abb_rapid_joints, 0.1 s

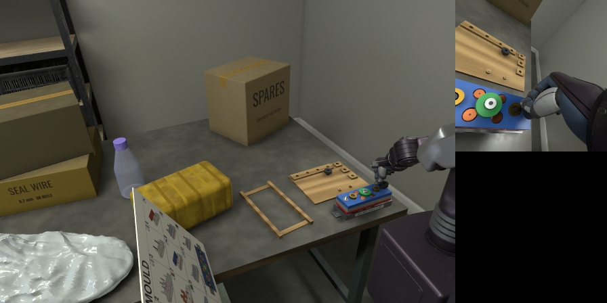R joints 117 56 -121 125 59 -72 90, 487 -205 78, 2 0 -100, 96 -26 2, 0, tips 22 35 102, 17 43 104, 6 49 107, -8 35 50, -18 34 45. Torso joints 480. Base. Camera -255 405 741, 84 -14 -52, -20 -98 -7
MoveAbsJ [117.2,56.2,-120.6,124.9,58.6,-71.7,90.5], vmax, fine, tool0;
g_MoveTo 0.0;
Set_thumb [22.0,34.6,101.6];
Set_index [16.9,42.7,104.2];
Set_middle [5.7,48.6,107.1];
Set_ring [-8.1,34.8,49.5];
Set_little [-18.1,34.2,44.9];
Set_torso [479.5];
Set_base [0.0,0.0,0.0];

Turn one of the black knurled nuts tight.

MoveAbsJ [118.5,57.0,-120.0,125.8,60.1,-72.6,89.5], vmax, fine, tool0;
g_MoveTo 29.6;
Set_thumb [15.0,13.6,104.5];
Set_index [16.9,63.7,106.2];
Set_middle [5.7,59.6,106.1];
Set_ring [-8.1,34.8,52.5];
Set_little [-17.9,33.1,47.6];
Set_base [0.2,0.0,0.0];
